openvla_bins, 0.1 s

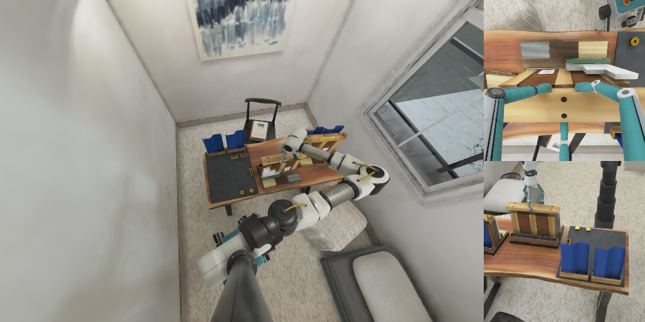R 298 -12 1122, 0 43 90, -95 -29 14, 60, tips 0 -31 198, 26 12 198, -43 25 200. Base. Camera 2008, -1 -45 -89

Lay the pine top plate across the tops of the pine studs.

128 129 129 128 128 128 64 128 128 128 127 128 128 129 128 128 128 128 128
